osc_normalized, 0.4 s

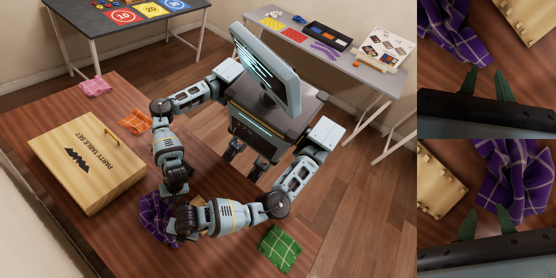R 546 -81 65, 0 -1 -100, 83 -56 0, 37. L 640 58 86, 0 -1 -100, -46 89 -1, 32. Base. Camera 871 170 1005, -57 -29 -76, -63 75 19

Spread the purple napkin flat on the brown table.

[0.000, 0.002, -0.189, -0.003, 0.002, -0.021, 0.32, -0.005, 0.013, -0.150, 0.000, 0.002, -0.029, 0.41, 0.000, 0.000, 0.000]
